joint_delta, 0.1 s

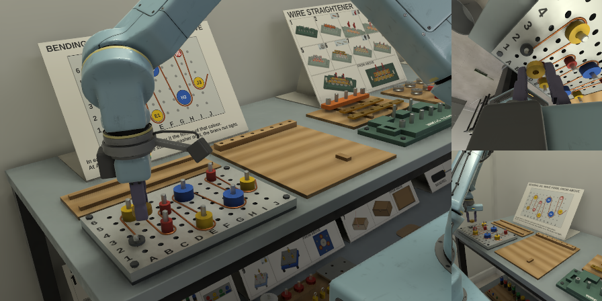R joints -23 38 42 105 -48 59 1, 364 391 75, -1 -1 -100, 90 -45 0, 27. Torso joints 458. Camera -156 589 368, 78 -51 -37, -57 -82 -6

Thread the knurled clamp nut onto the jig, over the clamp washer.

R475520490486490493513473
